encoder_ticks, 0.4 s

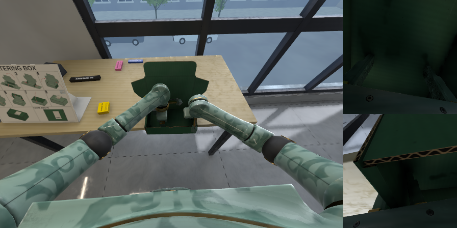R joints 40 25 -57 97 53 -106 -93, 500 -149 804, 39 -10 -92, 2 99 -10, 24. L joints 49 1 -53 68 72 -116 -5, 490 20 795, 1 0 -100, -100 3 -1, 90. Torso joints 341. Base. Camera 132 -5 1367, 57 -3 -82, -6 -100 0
2508,2333,1399,3155,2651,846,993,24,2603,2057,1443,2822,2864,723,1990,90,341,0,0,2048

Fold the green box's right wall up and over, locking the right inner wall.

2499,2319,1372,3124,2583,866,1006,24,2600,2057,1437,2806,2850,744,1971,90,340,0,0,2048
